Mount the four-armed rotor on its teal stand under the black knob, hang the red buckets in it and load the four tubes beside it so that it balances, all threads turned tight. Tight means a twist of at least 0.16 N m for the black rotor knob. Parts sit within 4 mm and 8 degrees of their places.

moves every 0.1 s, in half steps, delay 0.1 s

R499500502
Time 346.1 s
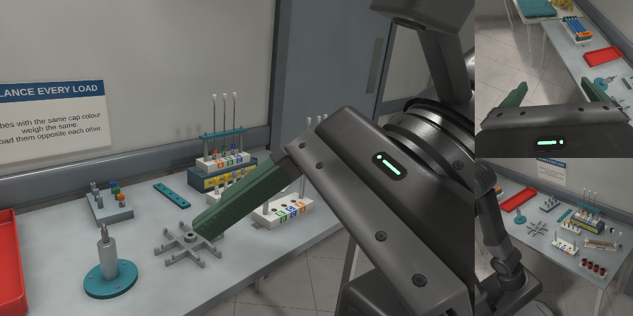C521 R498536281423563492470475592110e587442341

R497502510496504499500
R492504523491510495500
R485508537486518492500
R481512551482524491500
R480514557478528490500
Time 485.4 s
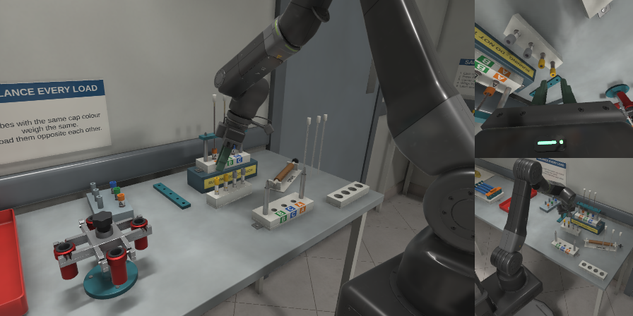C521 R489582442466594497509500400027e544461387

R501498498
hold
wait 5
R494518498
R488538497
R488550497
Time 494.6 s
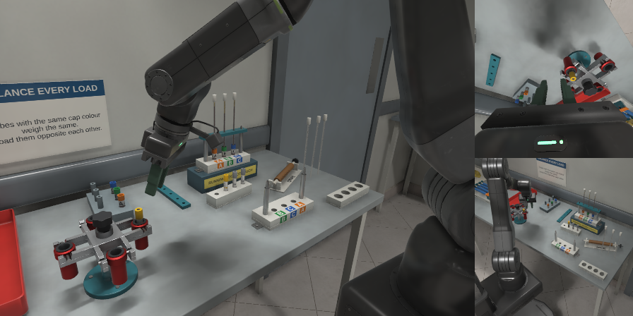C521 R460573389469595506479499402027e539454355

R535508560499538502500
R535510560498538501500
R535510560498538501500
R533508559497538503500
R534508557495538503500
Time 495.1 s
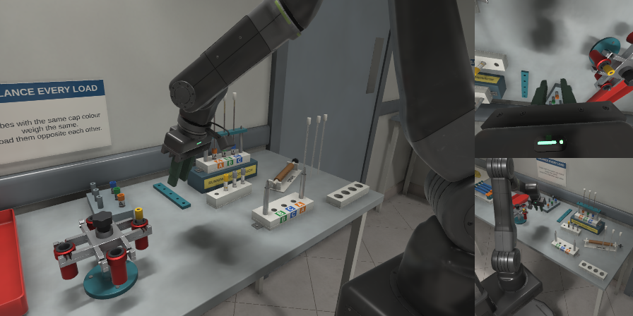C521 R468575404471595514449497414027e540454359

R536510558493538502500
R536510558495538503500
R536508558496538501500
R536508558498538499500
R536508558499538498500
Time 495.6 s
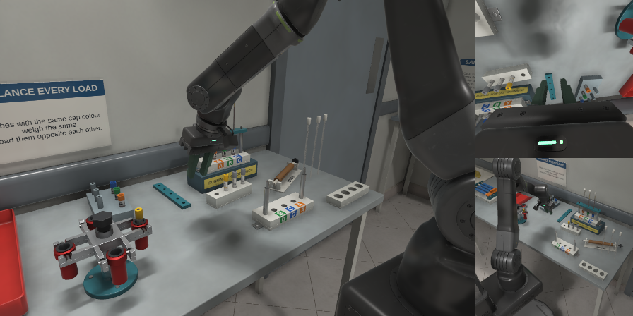C521 R477578420475595519422492438027e540455366

R536510556499538496500
R536510556501538496500
R536508556503538497500
R536506556505538495500
R533506551505534495500
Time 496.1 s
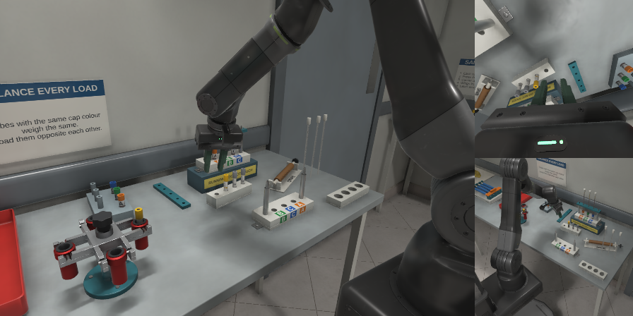C521 R487581437489595527404496473027e538459374

R531506546505530495500
R526504539505526497500
R521504529505522497500
R513502518505514497500
R509500513502508499500
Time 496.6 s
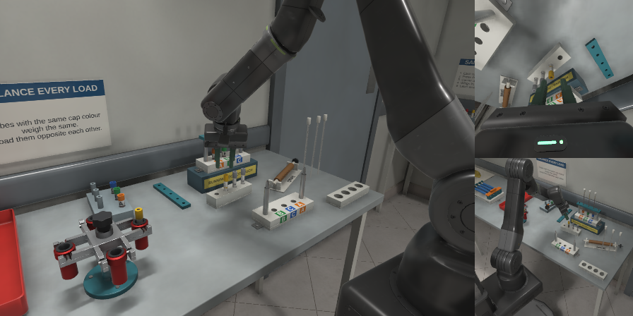C521 R493582446498595533400500494027e537461378

R507500506
R504500501500502500500
hold
hold
R502498499
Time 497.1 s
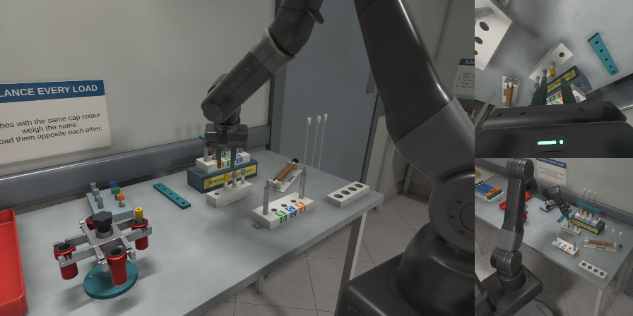C521 R493583447499594533400500497027e537462379

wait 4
R503518505
R504538509
R503548511
R502544507
R502534501499500502500
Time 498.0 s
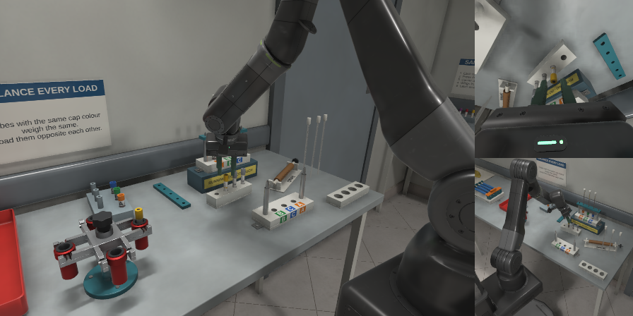C521 R494591449499594533400500497027e533465383

R502522499
hold
hold
hold
R502500501500500500482
hold
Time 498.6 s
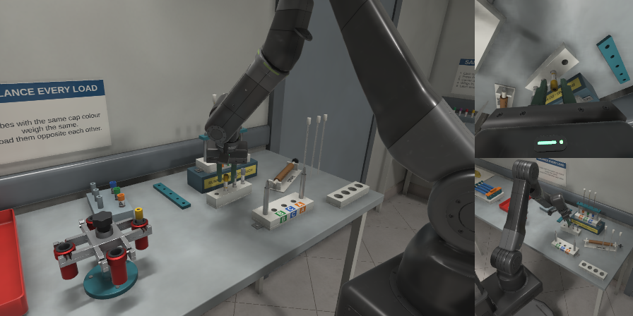C521 R494595449499594533400500497027e531468385

R502498499
hold
hold
hold
R500500500500500500495
hold
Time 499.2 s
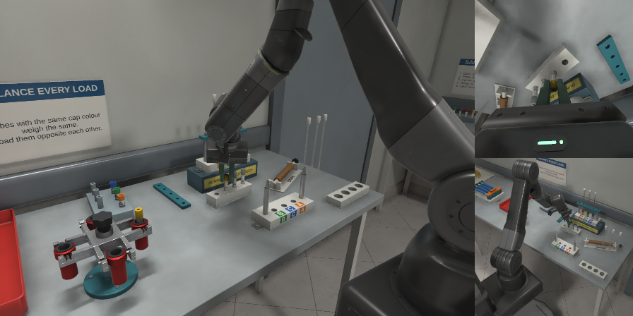C521 R494595449499594533400500497014e531468385

R502498499
hold
hold
hold
hold
R502476499
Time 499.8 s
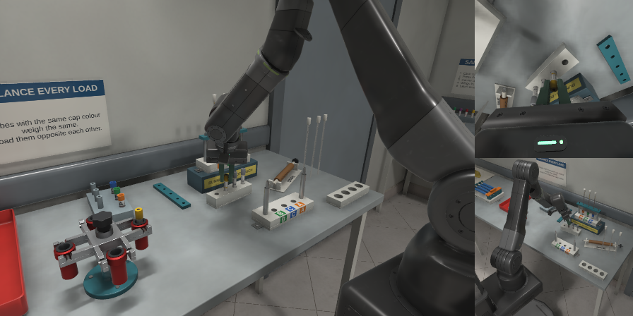C521 R494595449499594533400500497014e531468385

R501448498
R498420493500498500500
R492404485500494500500
R478404467498488499500
R463416446496480499500
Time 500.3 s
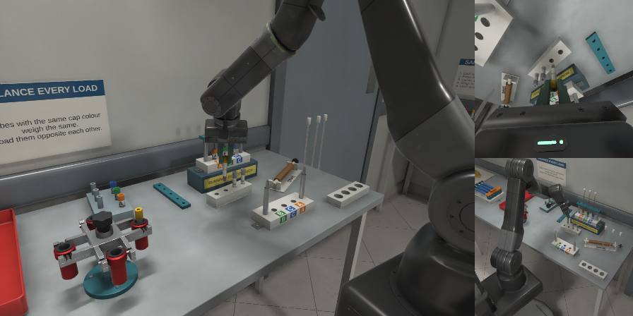C521 R491575446497595532400500492014e540459376

R454436429496474499500
R446454420496472499500
R441468415496470499500
R440476410496468499500
R439482408496466499500
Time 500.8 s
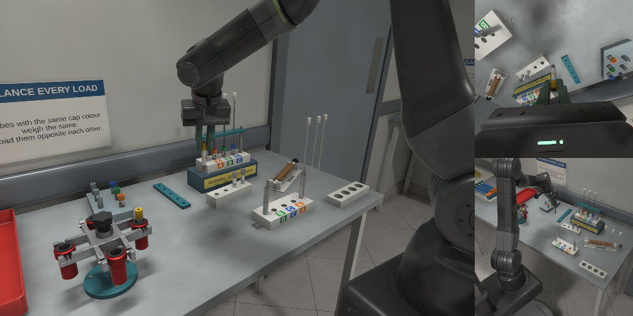C521 R476563424491596528406501466014e543454363

R439486408496466501500
R438488410498466501500
R438488410498466501500
R438488410499466502500
R440486410499468502500
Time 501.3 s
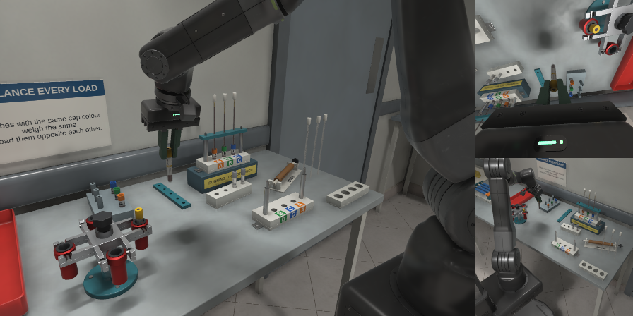C521 R459560400483596522422500438014e540454354

R441486408499468502500
R440486410499466502500
R438486410501466504500
R438486410501468504500
R440490410501468504500
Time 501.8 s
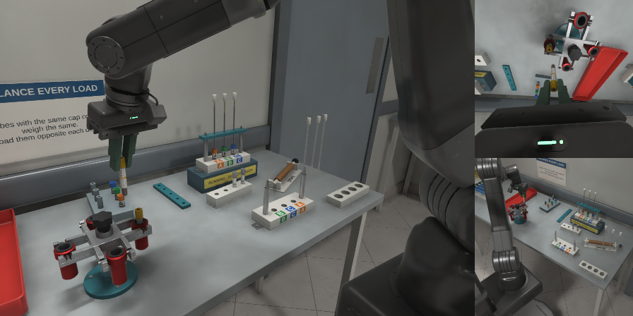C521 R443557377476596516442499419014e536455347

R442494413501468504500
R448508421503470505500
R455522433503474503500
R469534454501482502500
R484540475499490502500
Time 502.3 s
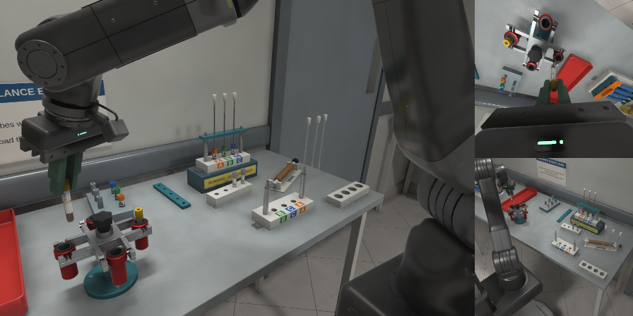C521 R429559356470595511465500406014e529459340

R495534488
R499522496
R502510501
hold
hold
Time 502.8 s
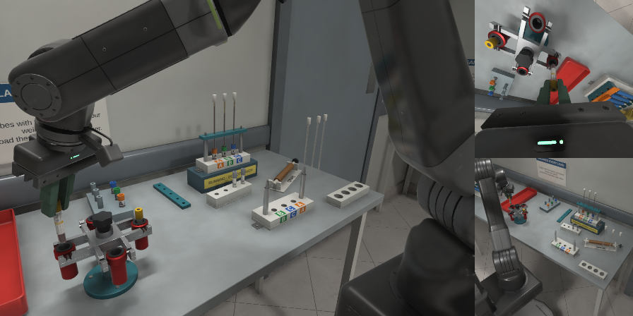C521 R427566354469594510468499405014e524463338

R502498501
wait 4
R504510501
R504524501
R502532501
R502532501
R502534501
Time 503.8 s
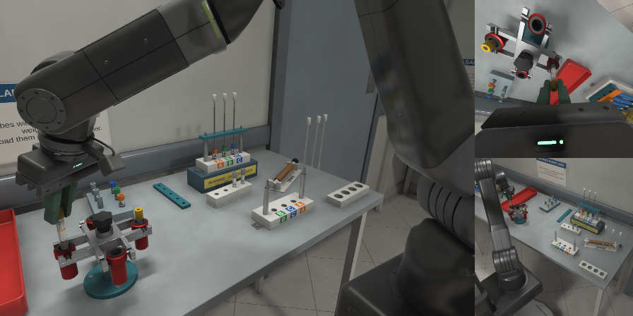C521 R427571354469594510468500405014e521465338

R502534501
R502530499
R504528499
R502522501
R502516501
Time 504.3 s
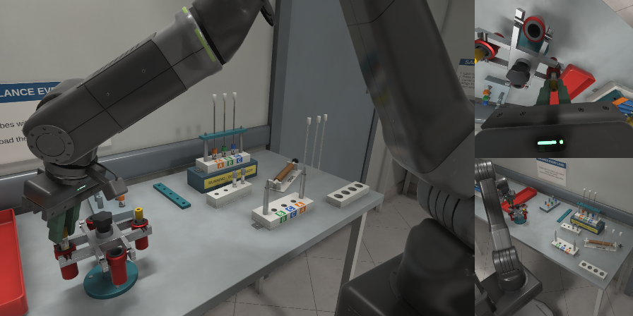C521 R427580354469594510468499405014e518468338

hold
hold
hold
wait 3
R502500501500500500513
hold
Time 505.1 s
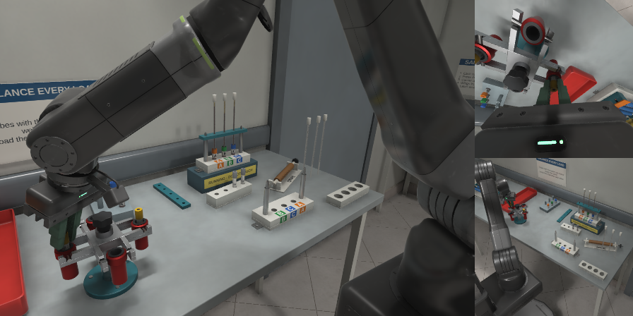C521 R427582354469594510468499405014e517468338

hold
hold
hold
hold
hold
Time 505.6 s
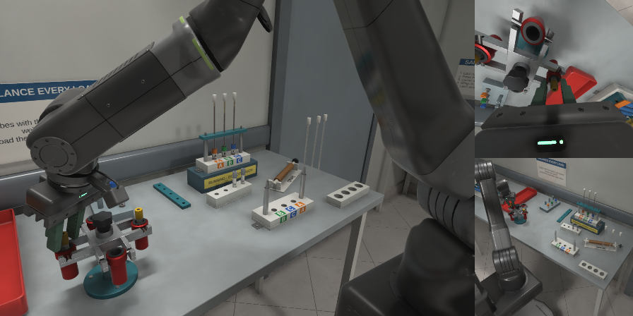C521 R427582354469594510468500405027e517468338

hold
R502472501
R507450506499502502500
R525444530497510503500
R546454559493520502500
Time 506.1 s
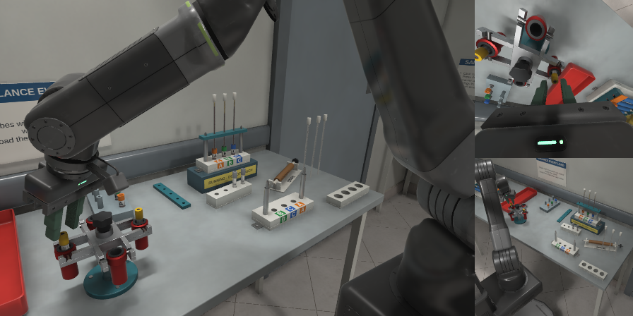C521 R428575355468594510467499406027e520466338

R559474579491528504500
R564494589491532504500
R566504591489532503500
R568504590491532502500
R568504590493532502500
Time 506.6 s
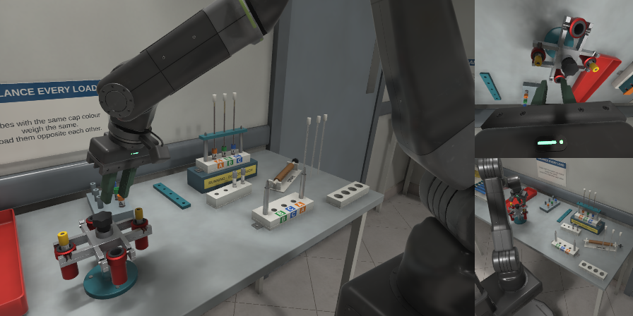C521 R446572380468594511440489420027e532458350

R568504590493532502500
R567504592493534502500
R567504592496534501500
R567504592498534499500
R569504592498534499500
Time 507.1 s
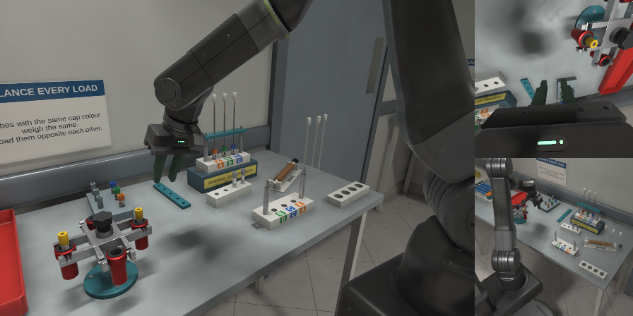C521 R464573405471594515419484443027e538455360

R569504592499534498500
R569504592499534496500
R572506591502534492500
R571504593505536491500
R572504591505536489500
